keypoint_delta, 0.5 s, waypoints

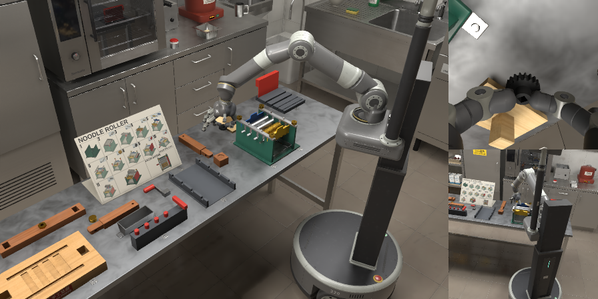R 2 1206 1853, -7 97 25, -100 -8 5, 13, tips 0 -20 157, 30 95 176, 0 16 160, -30 98 175. Base. Camera 2115, 0 59 81, 100 -1 0

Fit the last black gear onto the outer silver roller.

R540406514454502473487497490t500509495i500499500m500485492r500497502 B500500500
